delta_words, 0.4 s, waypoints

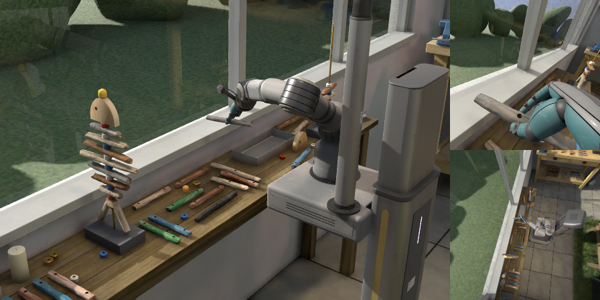R 17 768 1887, -48 85 21, 40 0 91, 9, tips 13 24 104, 13 54 105, 5 38 53. Base. Camera 957, 0 42 91, 100 0 0

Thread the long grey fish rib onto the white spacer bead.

R left 42 up 66 away 7 ccw 16 close 9t501511497i502488496m500499501 B500500500
